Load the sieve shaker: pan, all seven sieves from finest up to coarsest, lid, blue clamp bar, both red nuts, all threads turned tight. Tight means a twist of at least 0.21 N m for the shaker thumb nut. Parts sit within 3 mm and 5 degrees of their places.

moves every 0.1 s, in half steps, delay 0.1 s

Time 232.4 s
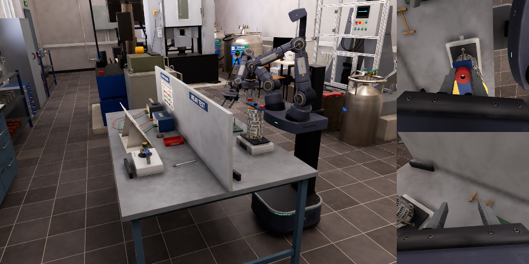C521 R544651770452557433419500559060e597570866 L583632737500600500600500508029e656542733

L503510500500506500500
L503506500500542500500e494500492
L504504498500582500500
L504504498500602500500
L504504498500608500500
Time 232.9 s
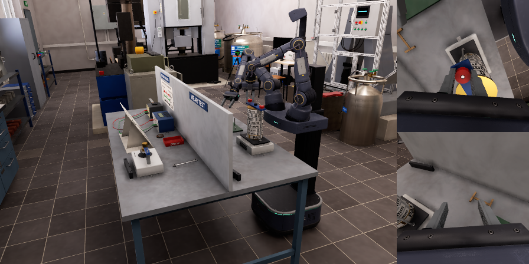C521 R544651770452557433419500559060e597571866 L584633737500600500591500459029e655542728

L503504497500604500500
L503504497500604500500
L503504497500606500500
L503504497500608500500e494500476
L503504497499606501500
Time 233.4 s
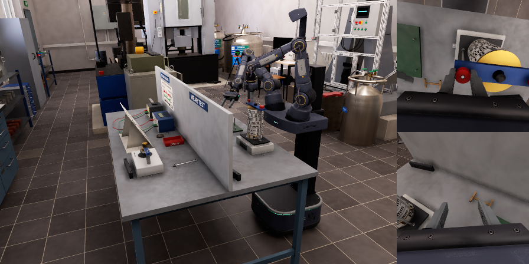C521 R544651770452557433419500559060e597571866 L584633737500600500518500402029e653542719

L503504497499606501500
L503504497500608500500
L503504497500606500500
L501504499499606501500
L501504499499604501500
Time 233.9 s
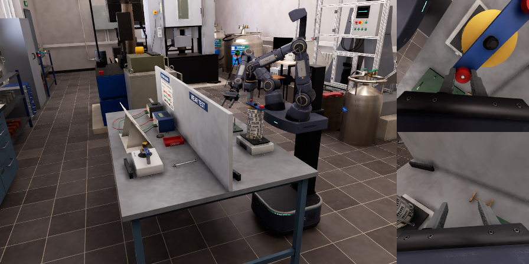C521 R544651770452557433419500559060e597571866 L584633736500600500428500431029e652542713

L501504499500604500500
L501504499500606500500e492504488
L501504499499608501500
L501504499499606501500
L501504499499604501500
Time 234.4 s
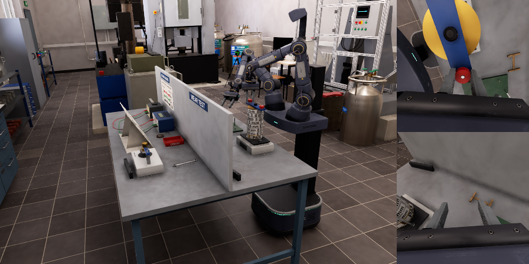C521 R544651770452557433419500559060e597571866 L583633736500600500402500521029e650543708

L501504499499606501500
L501504499500606500500
L501504499500604500500
L501504499499604501500
L501504499499604501500e494504489
